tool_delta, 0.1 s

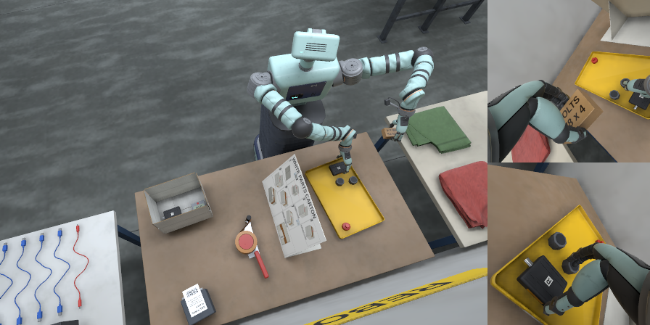R 502 1407 655, -15 99 5, 33 10 -94, 76, tips 12 -5 104, 18 84 105, 3 83 105. L 654 1127 680, -1 99 17, -5 -17 98, 39, tips 13 -12 104, 17 -64 105, 3 -64 105. Base. Camera 1480, -2 90 43, 100 2 0

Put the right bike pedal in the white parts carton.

R504504534500500500499t500500500i500499500m500500500 L500499500500500500485t501480496i500513497m500509498 B500500500
